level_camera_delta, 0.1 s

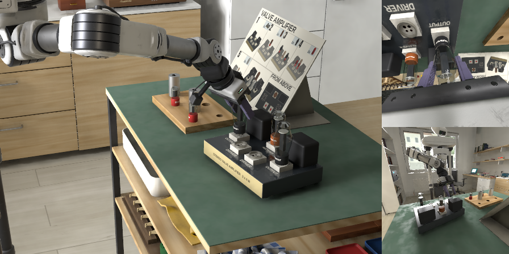R 135 643 1554, 45 82 35, -61 0 79, 45. Base. Camera 773, 0 41 91, 100 0 0

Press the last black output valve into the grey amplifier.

R500506500500500500490 B500500500
